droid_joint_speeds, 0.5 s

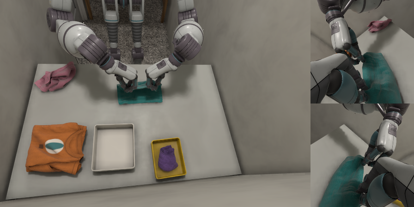R joints 33 18 -25 106 49 -83 -46, 619 -26 103, 18 0 -98, 20 98 3, 0, tips 18 51 153, 31 64 155, 7 61 153. L joints 30 21 -16 107 54 -86 -52, 621 108 107, 18 -1 -98, -20 98 -4, 0, tips 20 -47 154, 30 -66 156, 7 -56 151. Torso joints 550. Base. Camera 1035 -42 822, -40 18 -90, 14 98 13

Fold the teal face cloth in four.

[-0.14, 0.05, -0.01, 0.26, -0.13, 0.05, 0.01, 1.00, 0.000, 0.000, 0.000, 0.000, 0.000, 0.000, 0.000, 0.000, 0.000, -0.16, 0.06, 0.01, 0.27, -0.10, 0.08, 0.02, 1.00, 0.000, 0.000, 0.000, 0.000, 0.000, 0.000, 0.000, 0.000, 0.000, 0.000, 0.000, 0.000, 0.000]
